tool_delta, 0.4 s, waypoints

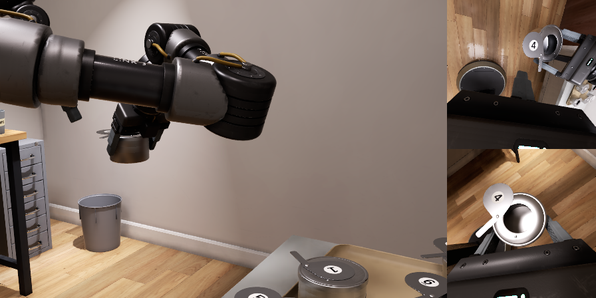R -203 236 1084, -37 78 51, 81 0 59, 87. L -323 167 1078, 40 91 -7, 76 -37 -53, 0. Camera 360, 0 22 98, 100 0 0

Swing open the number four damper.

R485503487498500502485 L500500500500500500501
